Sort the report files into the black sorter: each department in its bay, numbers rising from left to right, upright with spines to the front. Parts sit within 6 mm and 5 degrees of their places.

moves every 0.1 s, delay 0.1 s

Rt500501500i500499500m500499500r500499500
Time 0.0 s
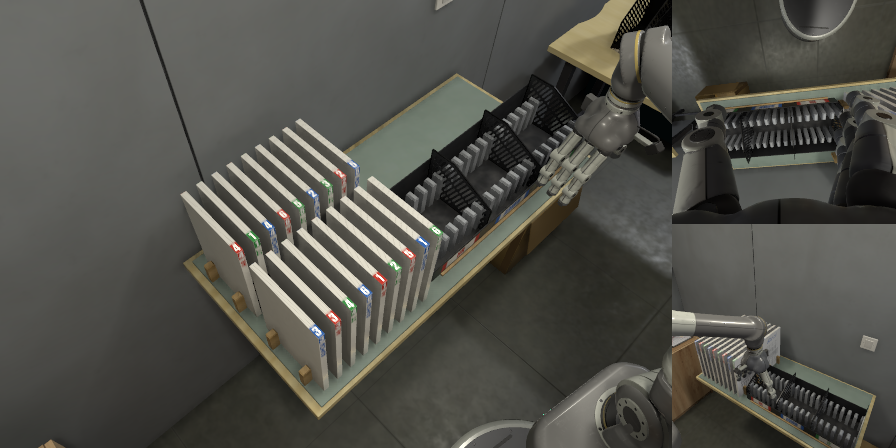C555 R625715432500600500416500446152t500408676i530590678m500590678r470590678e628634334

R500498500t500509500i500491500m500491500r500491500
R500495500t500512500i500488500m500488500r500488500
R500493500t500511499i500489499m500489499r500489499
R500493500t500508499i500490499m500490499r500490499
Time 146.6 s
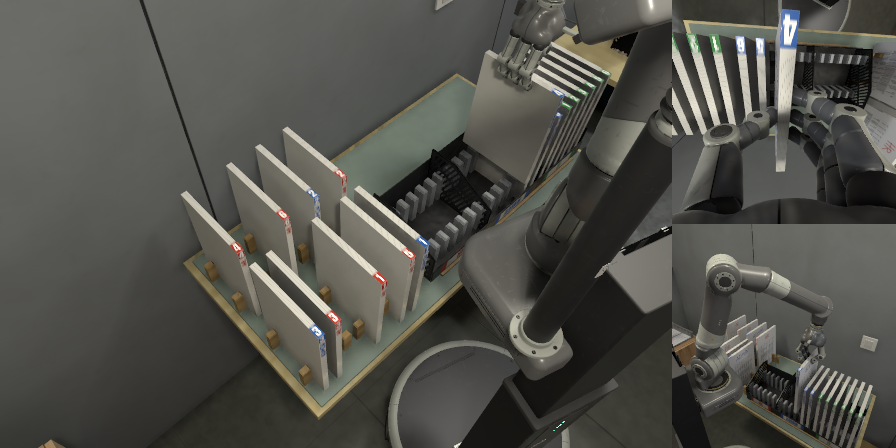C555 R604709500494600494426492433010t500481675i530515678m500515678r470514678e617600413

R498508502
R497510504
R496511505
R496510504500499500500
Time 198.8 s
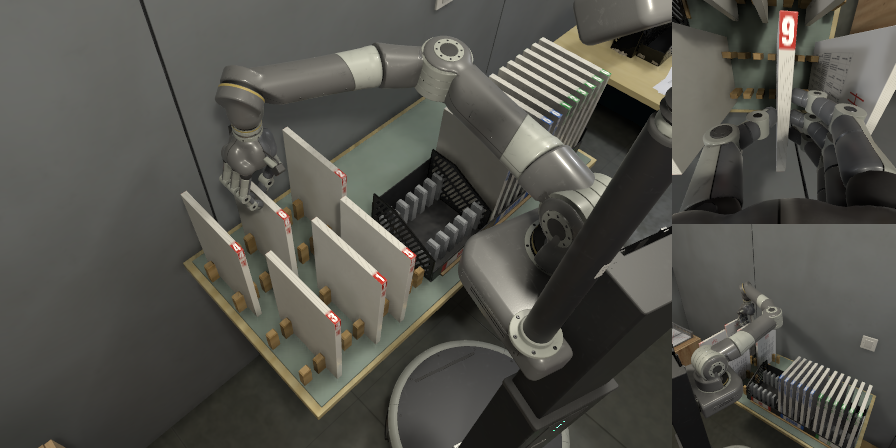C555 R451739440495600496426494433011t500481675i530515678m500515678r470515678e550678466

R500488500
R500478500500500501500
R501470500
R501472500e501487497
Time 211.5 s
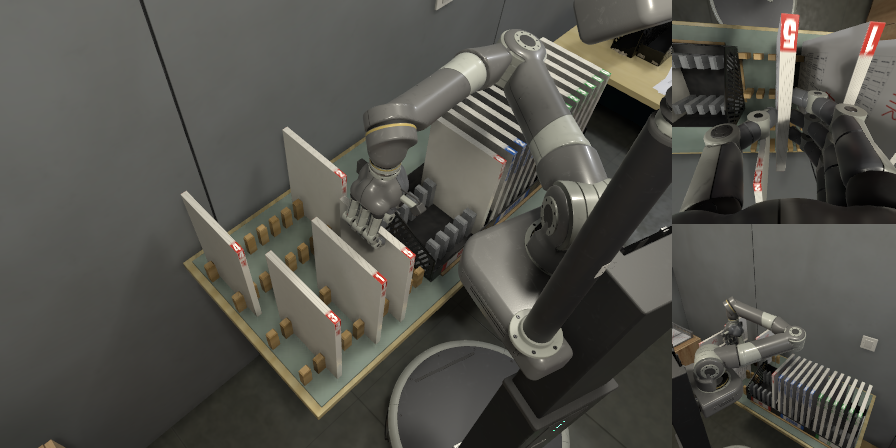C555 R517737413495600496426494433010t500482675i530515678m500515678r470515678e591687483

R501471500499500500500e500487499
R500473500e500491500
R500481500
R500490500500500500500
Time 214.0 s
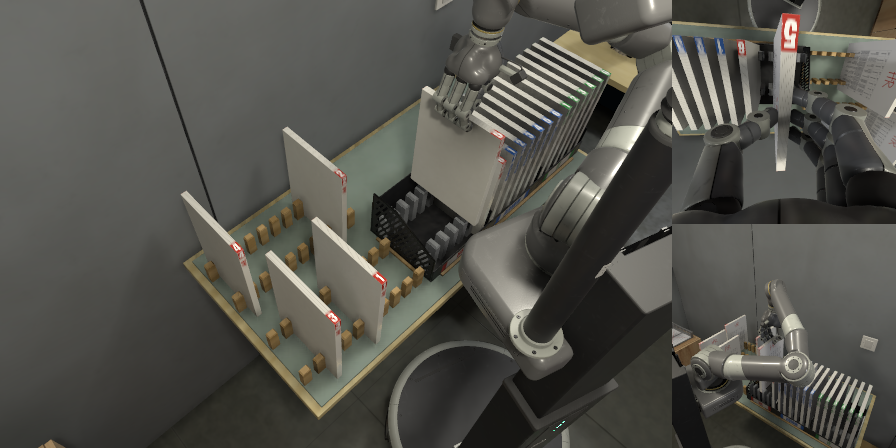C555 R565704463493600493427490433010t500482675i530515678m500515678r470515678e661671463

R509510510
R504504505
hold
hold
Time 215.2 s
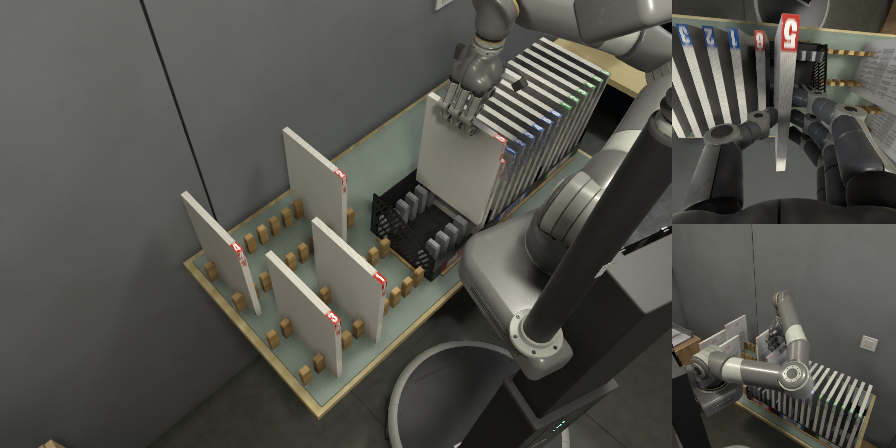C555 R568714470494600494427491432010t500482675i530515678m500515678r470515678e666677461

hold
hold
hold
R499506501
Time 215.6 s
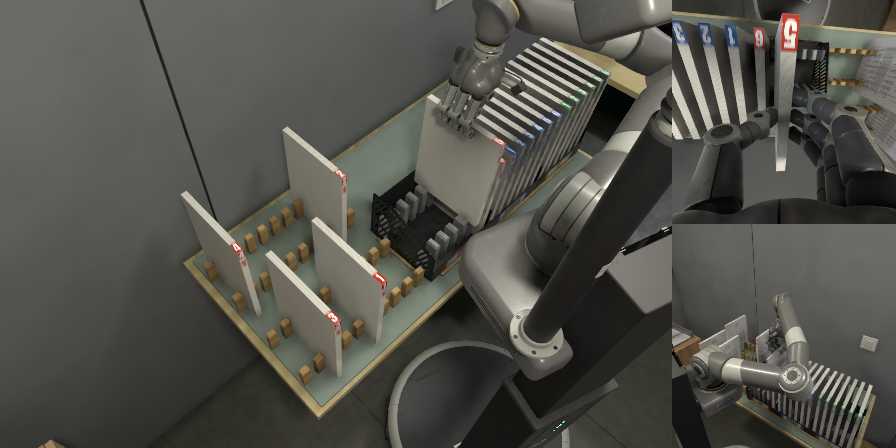C555 R568716470493600495427491432010t500482675i530515678m500515678r470515678e666678461

R498515501
R498524500e502518502
R499530500e503522501
R498532498501500499500e500518502
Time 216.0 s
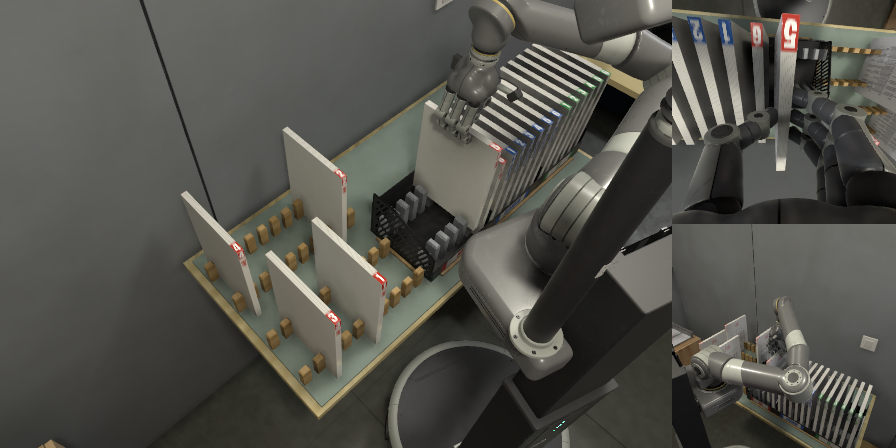C555 R568723470493600495427491432010t500482675i530515678m500515678r470515678e666682461

R496529496501500498500e497514504
R496522496501500498500
R498514498
R500507499
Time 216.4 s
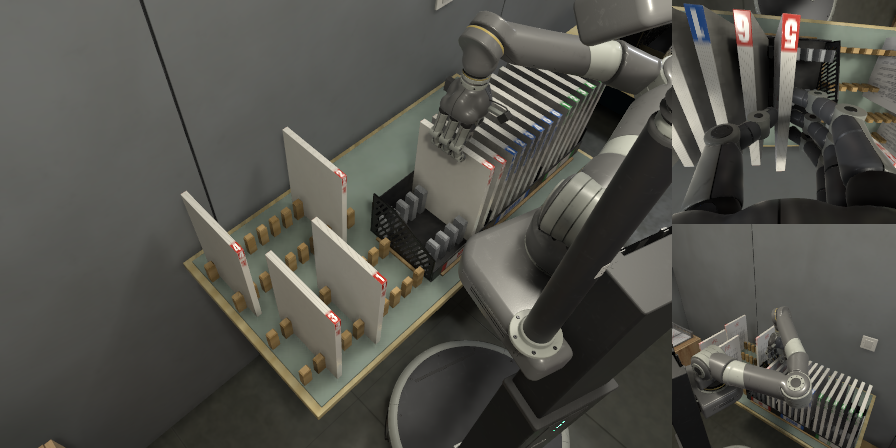C555 R566736469495600495427493432010t500482675i530515678m500515678r470515678e665689462

R500505499
hold
hold
R500503500t500510496i500494498m500495498r500494498
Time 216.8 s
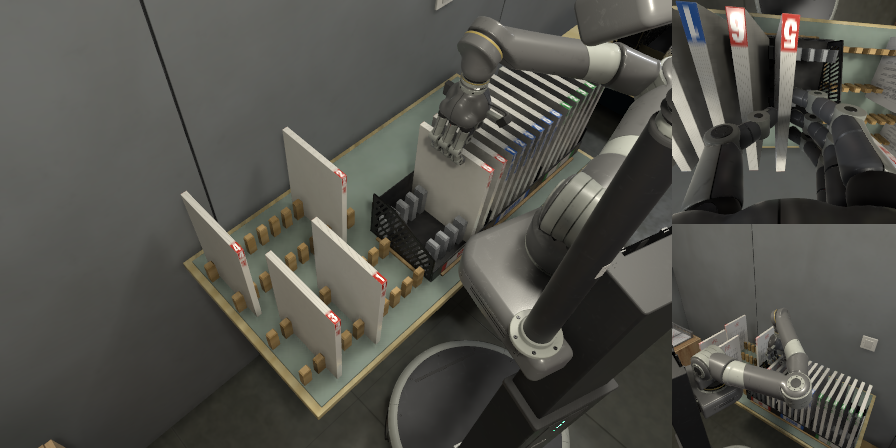C555 R567737469496600496427494432010t500482675i530515678m500515678r470515678e666689462

Rt500500499i500499500m500499500r500499500
Rt500498500i500502500m500501500r500501500
Rt500498500i500503500m500503500r500503500
R500502500t500497500i500504500m500504500r500504500
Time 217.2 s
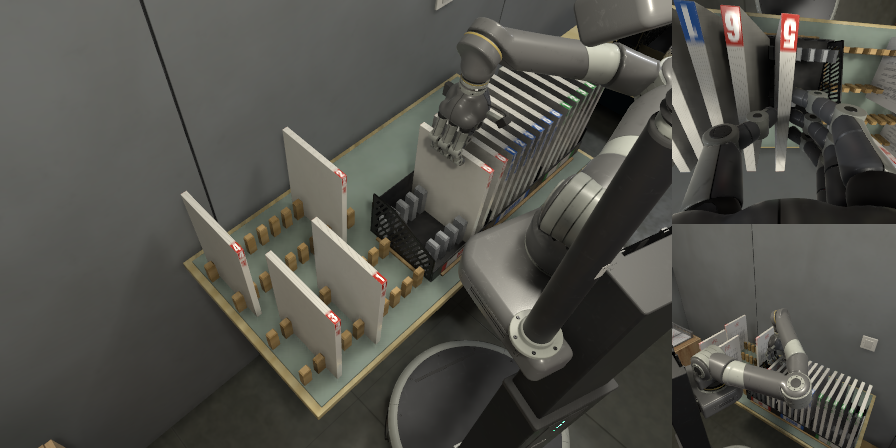C555 R566738469496600496427494432012t500480675i530516678m500516678r470515679e666689462

hold
Rt500497500
Rt500497500
R501498501t500496501
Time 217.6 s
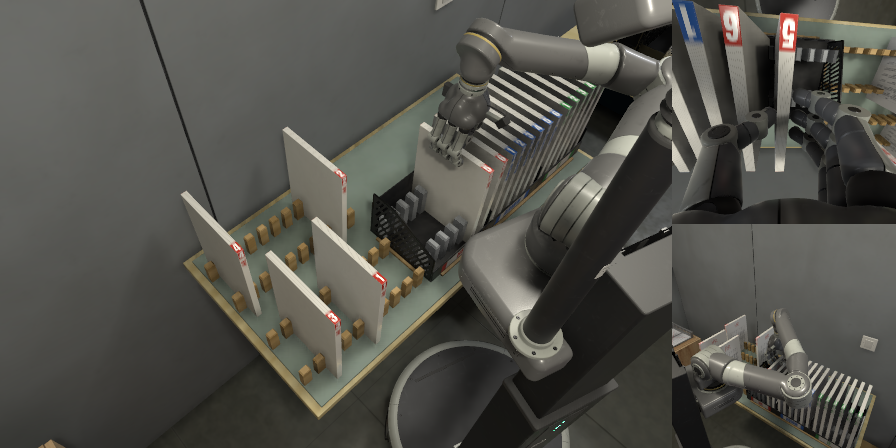C555 R566738469496600496427495432017t500479675i530520678m500519678r470519679e665689463

R501492501t500496501
R497485499
R490479496t500500501i500502500m500501500r500503500e489491508
R478480492t500501500e478492516
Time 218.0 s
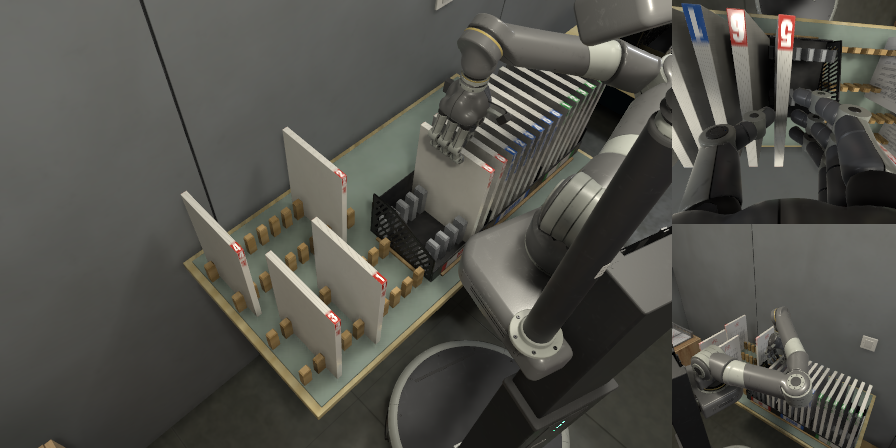C555 R566734469495600496427494432020t500476675i530520678m500520678r470519679e665687463

R465484488m500502500e464494524
R453489484e451495529
R444493480e441496530
R441496478e435499527
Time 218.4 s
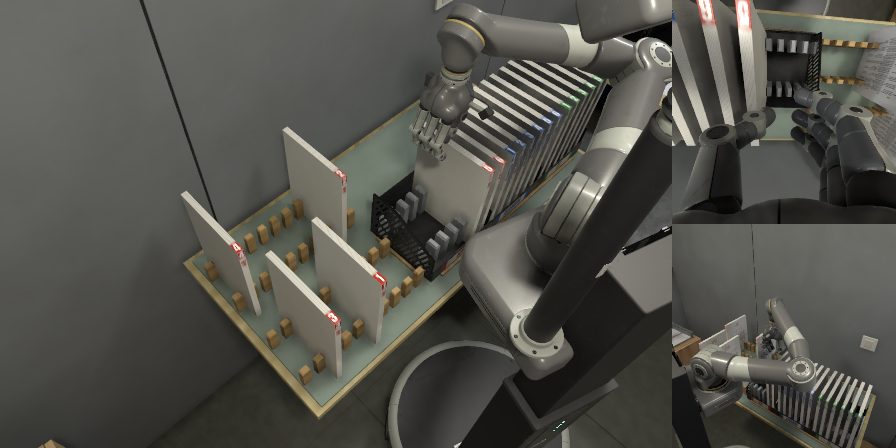C555 R552727464496600496427494432021t500476676i530522678m500521678r470522679e650684472

R440498478r500500499e433500522
R440500478e433499516
R440501478e433498510
R440501478e434500505
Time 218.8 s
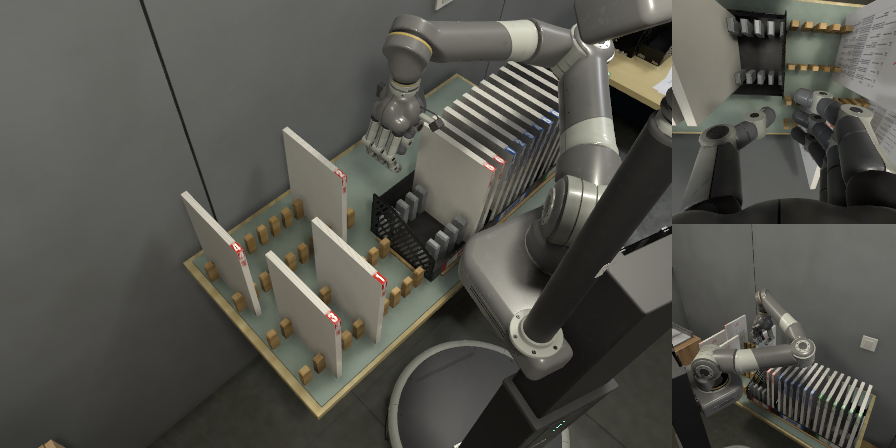C555 R526726454496600496427494432022t500476676i530522678m500522678r470522678e620682482

R440500478e435500500
R440500478e437497495
R440500478e439499491
R439500478e439498486
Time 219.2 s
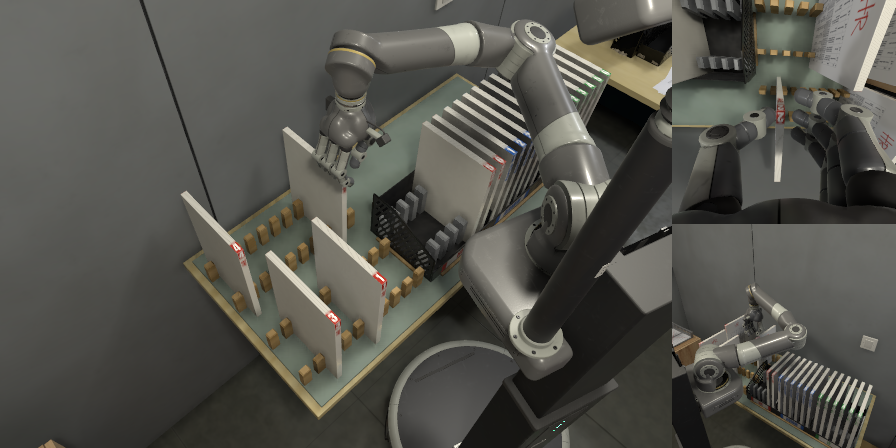C555 R499726444497600496427495432022t500476676i530522678m500522678r470522678e591681482

R439501479e442497482
R440500479e444497478
R440500479e445498474
R440500479e447497470
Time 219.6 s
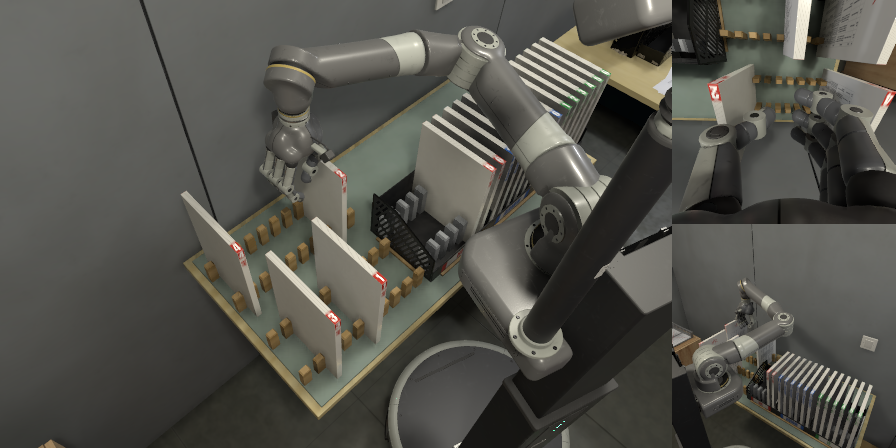C555 R473726434497600495427495432022t500476676i530522678m500522678r470522678e564679474

R440501479e449498466
R441503480500501502500e452500463
R443506481e455501460
R452509483e461503462
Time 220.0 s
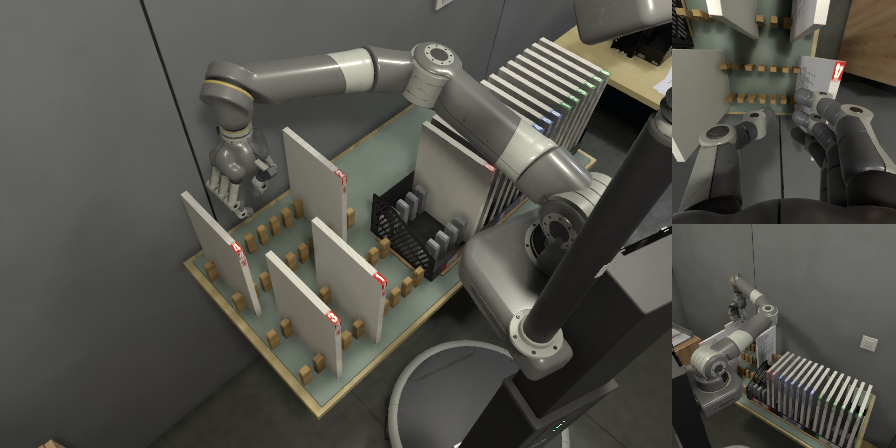C555 R446726425497600495426494433022t500476676i530522678m500522678r470522678e541677458

R464511488
R476510493
R487507498
R494504500
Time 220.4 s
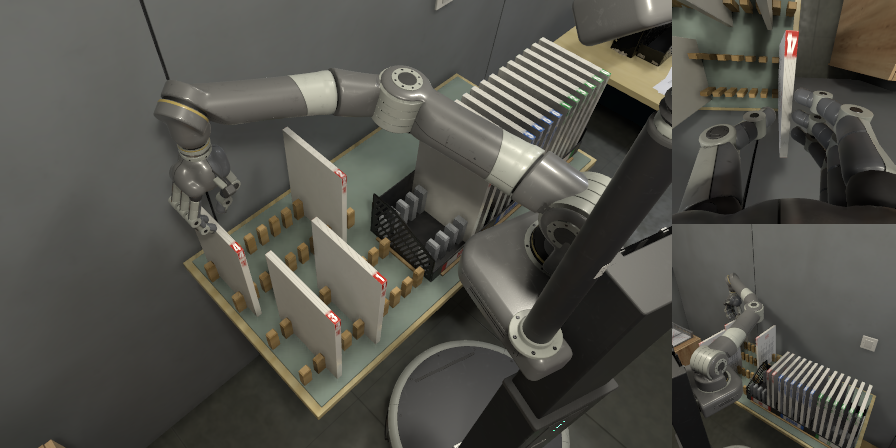C555 R430730418497600495426494433022t500476676i530522678m500522678r470522678e527678444

hold
hold
hold
hold
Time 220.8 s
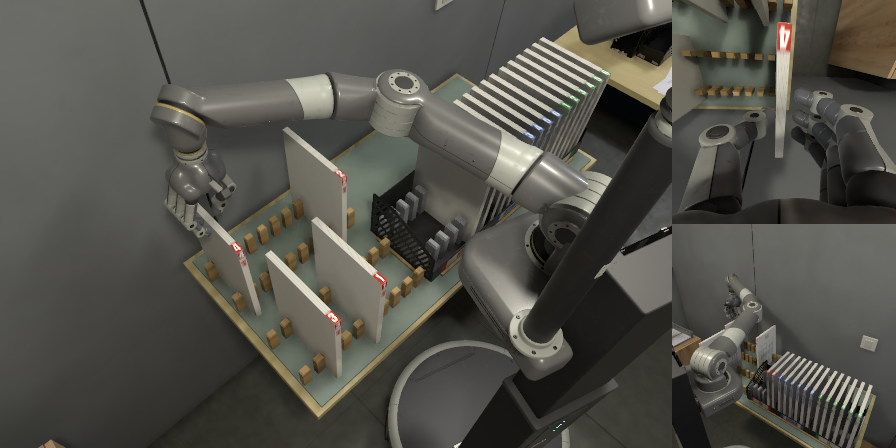C555 R428731418495600495426494433022t500476676i530522678m500522678r470522678e526679443

R500504501
R500508502501500500500
R500510502
R500510501
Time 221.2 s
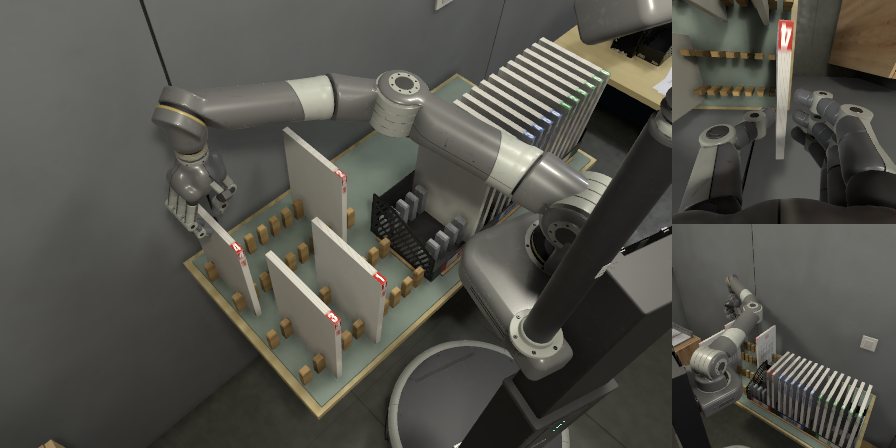C555 R428733418495600496426494433022t500476676i530522678m500522678r470522678e526679443

R501509500
R501507500
R500505500
R500503500
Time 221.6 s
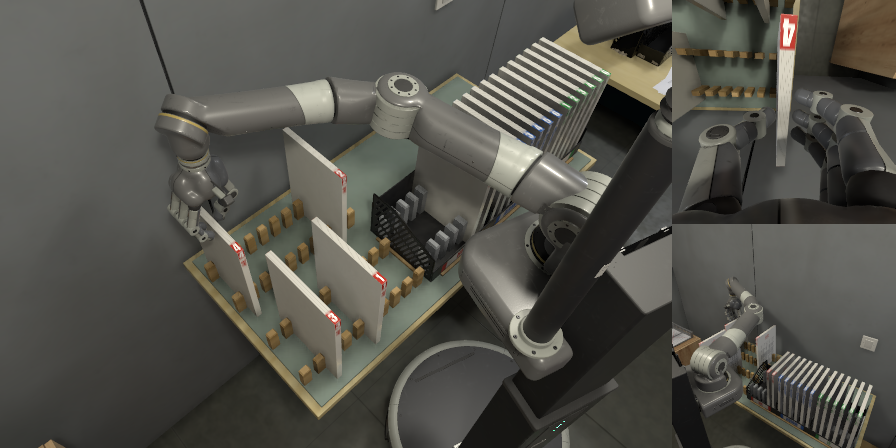C555 R428737419495600496426494433022t500476676i530522678m500522678r470522678e527681444

hold
hold
hold
R500501500t500504500i500494500m500495500r500496500e500504500
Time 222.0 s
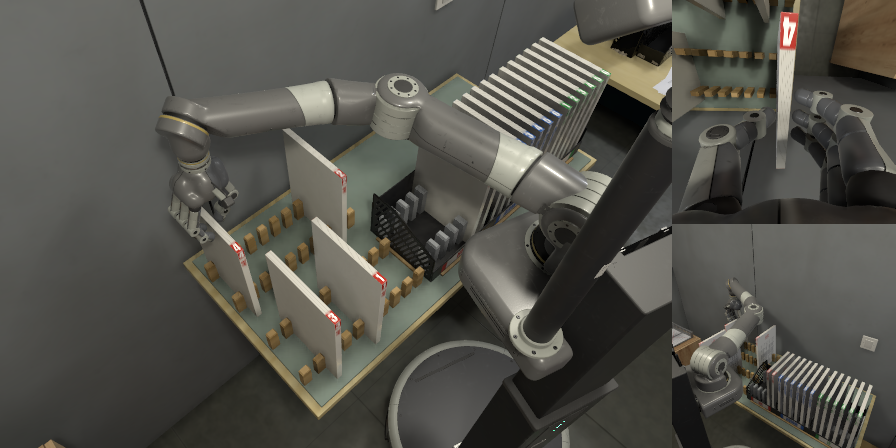C555 R428738419495600496426494433022t500476676i530522678m500522678r470522678e527682444

R500503500e501506501
Rt500504500m500495500
Rt500504500i500494500m500495500r500496500
Rt500499500i500499499m500495500r500496500
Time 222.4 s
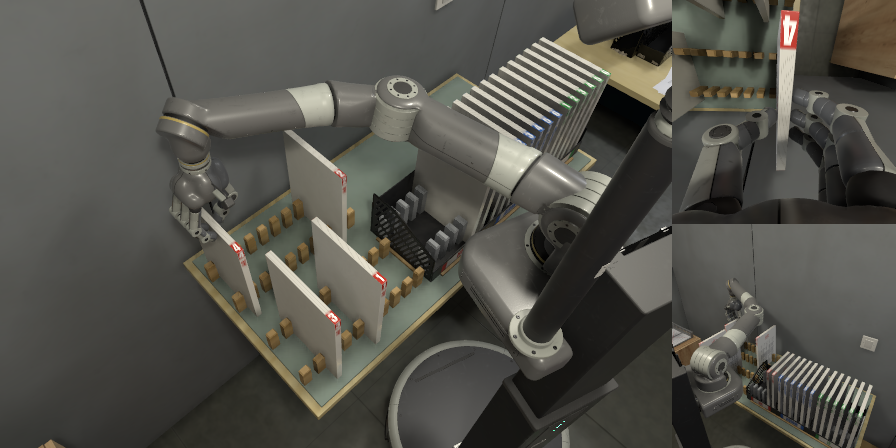C555 R428739419495600496426494433014t500479676i530517679m500517678r470518678e526683444

Rm500499500r500496500
Ri500500499r500496500
Rr500496500
Rt500508497i500496499m500495498r500497499
R501499500t500516494i500492498m500490497r500494497
R501495500t500523490i500489496m500487495r500490495
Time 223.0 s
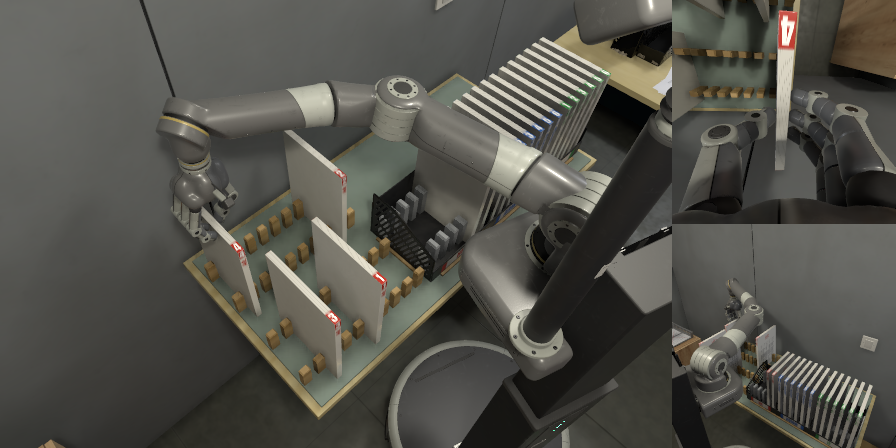C555 R428739419495600496426494433014t500478676i530516678m500515678r470515678e526683444

R500488500t500521491
R500477500i500490496r500490496
R501471500499500501500
R501473500
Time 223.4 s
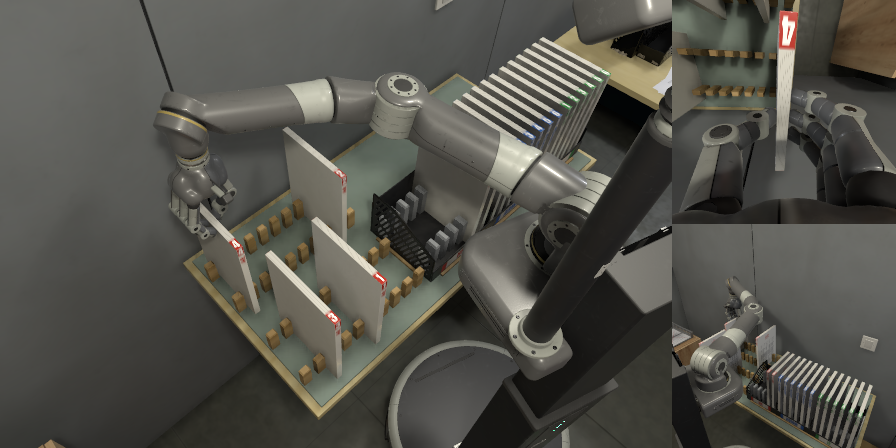C555 R428734419495600496426494433010t500480675i530514678m500514678r470514677e526680443

R501479500e500492497
R500488500e499496497
hold
hold
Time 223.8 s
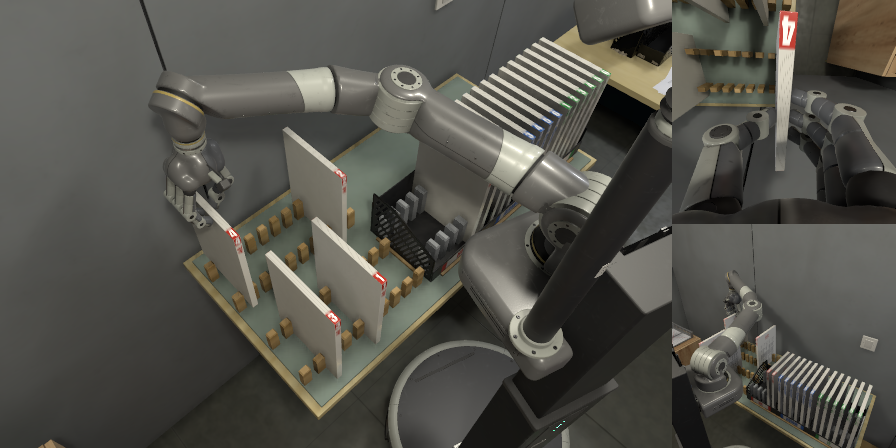C555 R428725419494600495426493433010t500480675i530514678m500514678r470514677e527676442

hold
hold
R502486500
R503472502499500501500
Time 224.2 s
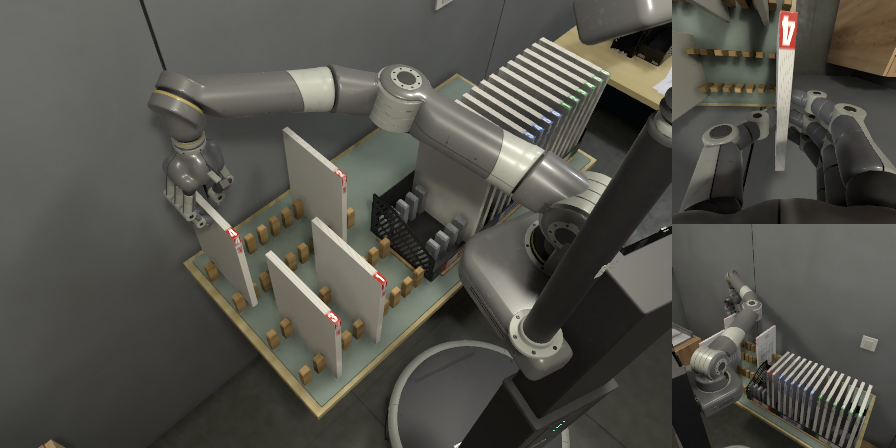C555 R428725419494600495426493433010t500480675i530514678m500514678r470514677e527676442

R507460505
R513454510e509476502
R519451517e516474507
R526452523e522473512
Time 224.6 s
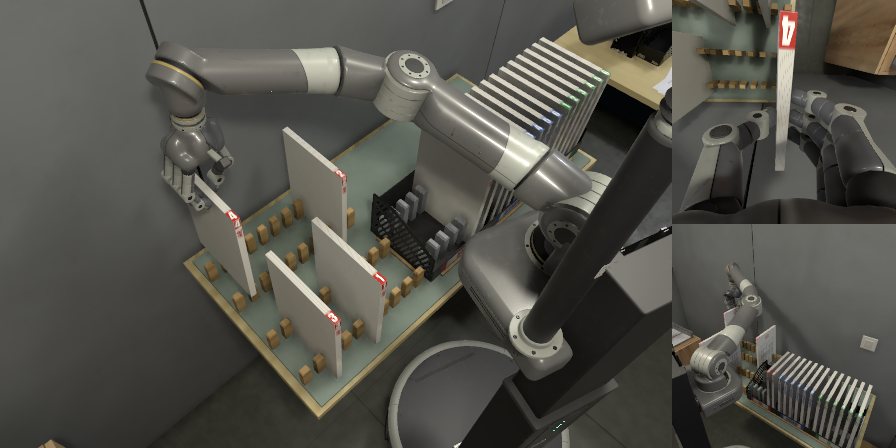C555 R431710421493600494426491433010t500480675i530514678m500514678r470514677e529667442

R533453529
R537454532
R538456534
R539458534e532474513
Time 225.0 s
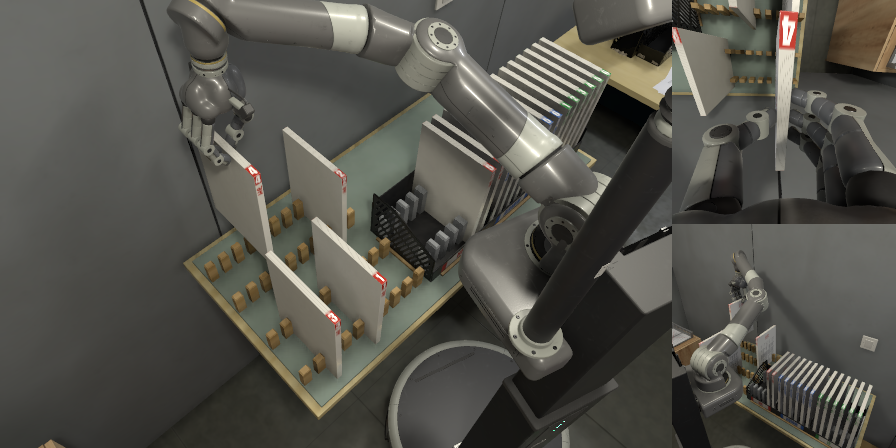C555 R444690433493600494426491433010t500480675i530514678m500514678r470514677e541654449

R539458534e532476510
R539459534e532474506
R541460534e533473503
R543463532e535475503
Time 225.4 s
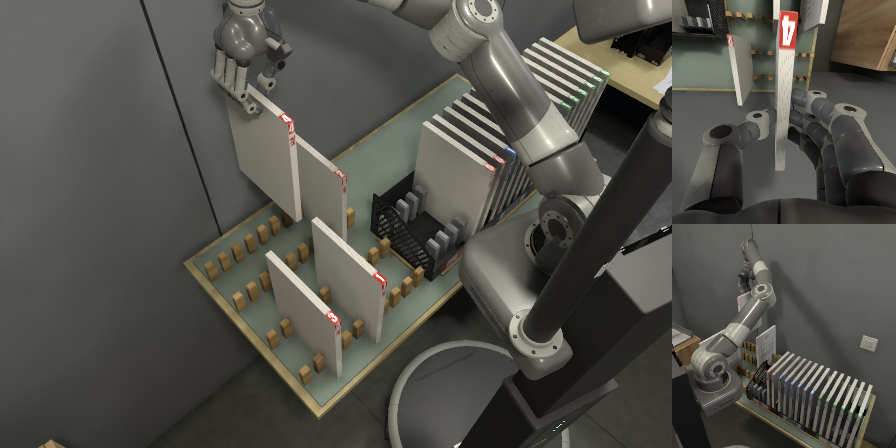C555 R460672448493600494427491433010t500480675i530514678m500514678r470514677e556643455

R547470528e540479506
R552478524e546484509
R558489517e553492514
R561499510e558499517
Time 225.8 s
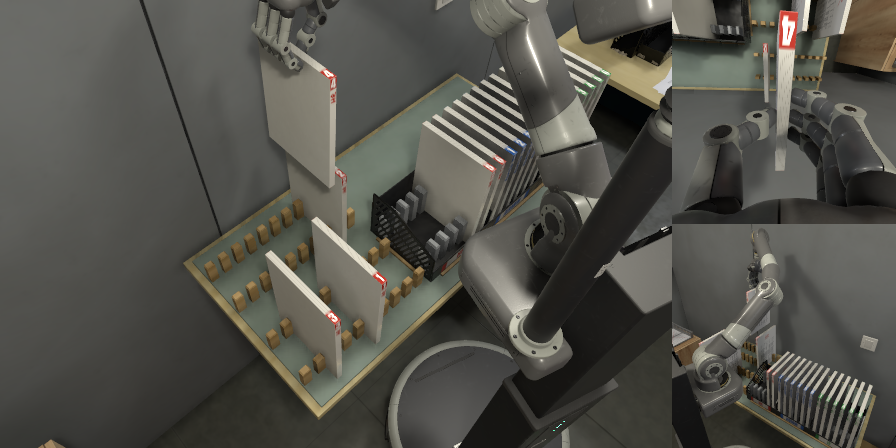C555 R481659460493600495427491433010t500480675i530514678m500514678r470514677e574635458

R562509504e561507519
R562517500e561515518
R561523499e560521516
R560528499e559523512
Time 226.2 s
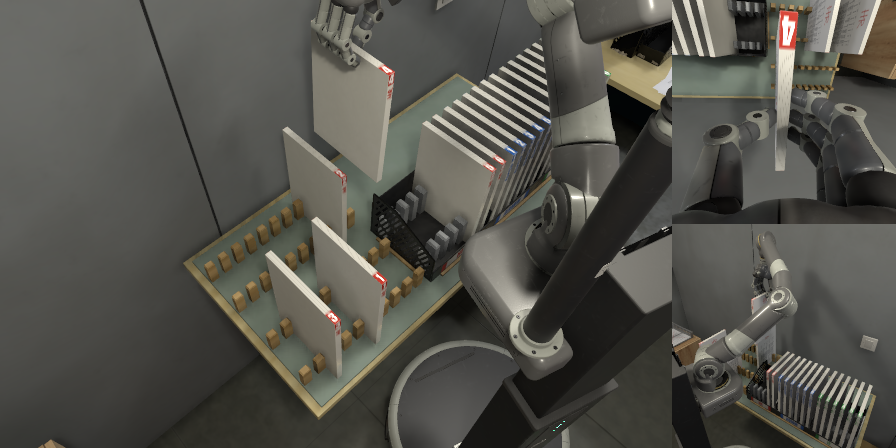C555 R507662463492600495426491433010t500480675i530514678m500514678r470514677e600638467

R559530499e562518503
R558532499
R557532498
R556534498i500489495e556529494
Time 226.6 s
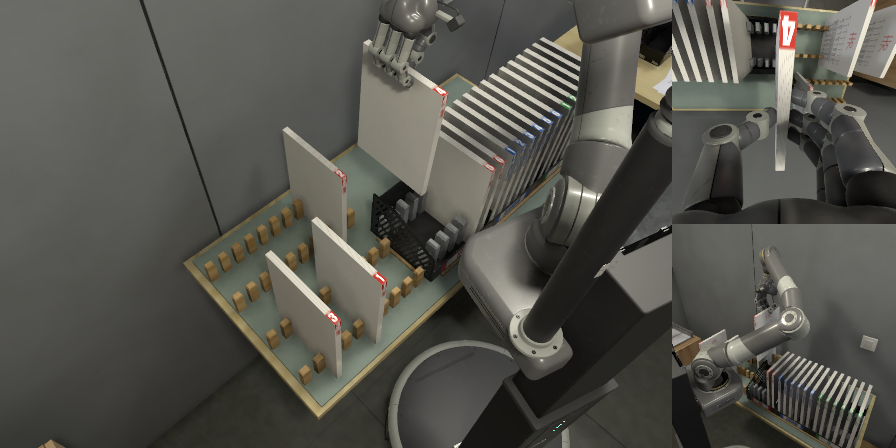C555 R533675463493600495426491433010t500480675i530514678m500514678r470514677e627648470

R552536499e552532492
R546538499e547533490
R535540499e537532491
R524540499e527530493
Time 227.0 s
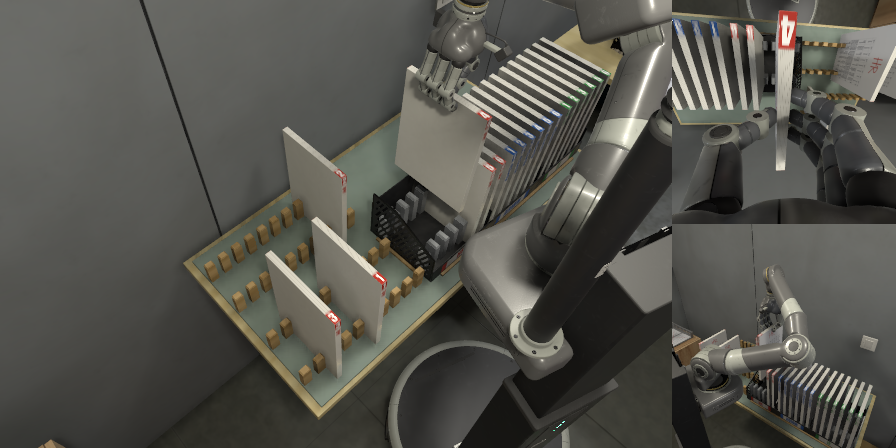C555 R556691462493600495426491433010t500480675i530514677m500514678r470514678e651663467

R513534500e517524496
R506525500
R503515499
R501507499
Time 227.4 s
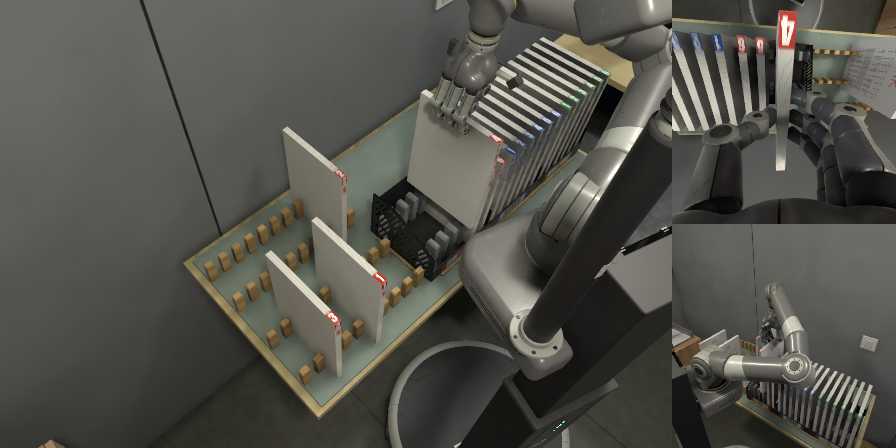C555 R563707462493600494426491433010t500480675i530514677m500514678r470514678e659674465

hold
hold
R500499500
hold
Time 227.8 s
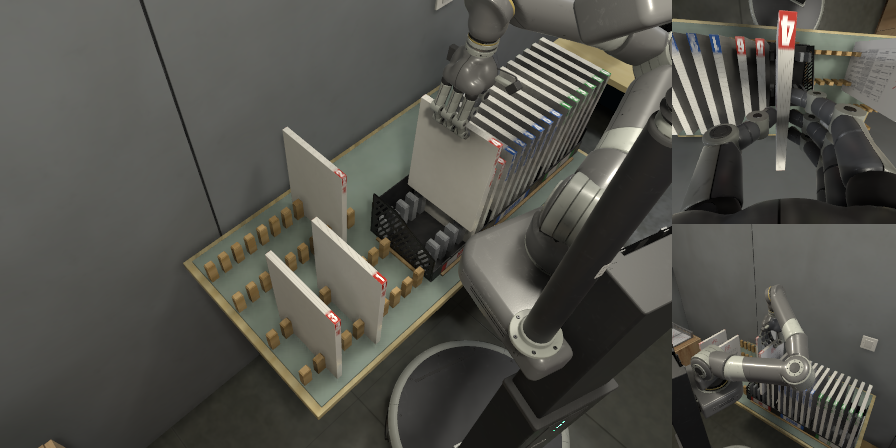C555 R563709462494600494426492433010t500480675i530514677m500514678r470514678e660675465

R500500500
R499503501
R499506503
R498508505
R497510506
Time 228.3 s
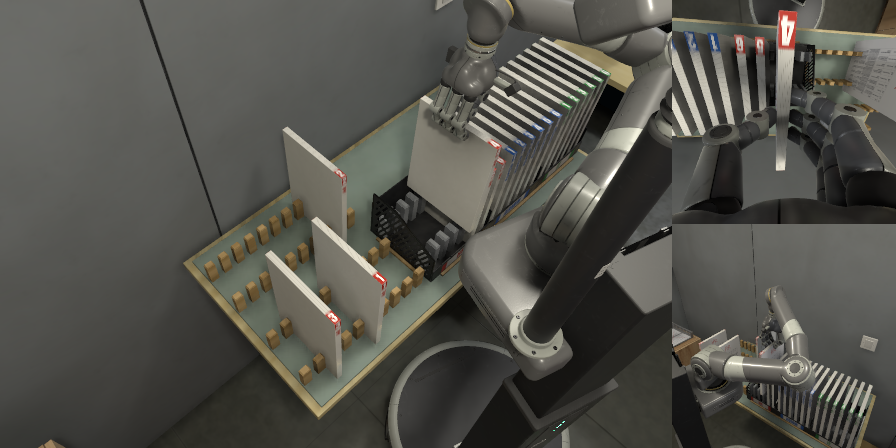C555 R563710463494600494426491433010t500480675i530514677m500514678r470514678e660676465

R497510504
R498509502e499509503
hold
hold
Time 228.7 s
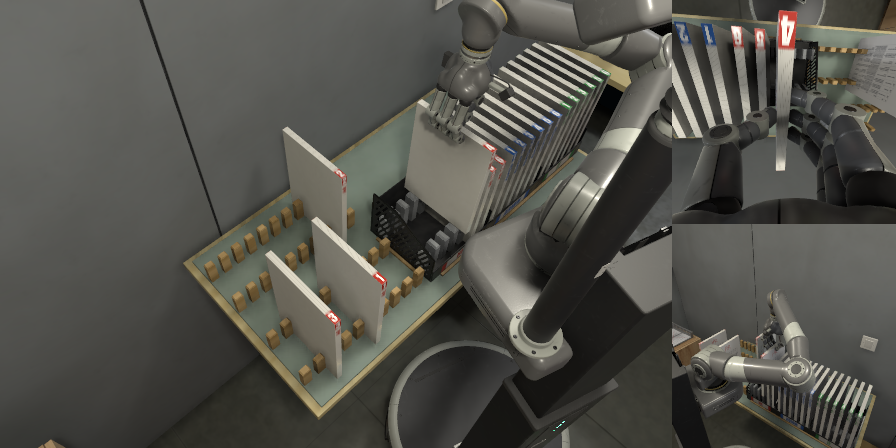C555 R562715464494600494426491433010t500480675i530514677m500514678r470514678e659679466

hold
hold
R500508499
R499517499501500500500
